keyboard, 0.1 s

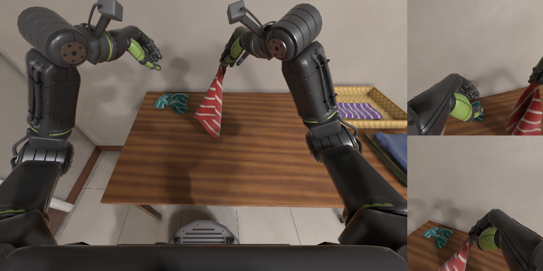R 66 215 460, -42 84 34, 7 -34 94, 0, tips 15 41 125, 22 51 126, 4 50 126, -12 46 122, -28 49 109. L -136 203 433, 50 79 35, 9 35 -93, 22, tips 15 -29 124, 21 -65 125, 4 -66 125, -13 -66 122, -28 -67 109. Base. Head 0 52. Camera 1354, 0 79 61, 100 0 0

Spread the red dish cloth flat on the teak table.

R> r1 l1 L> a3 r2 s1
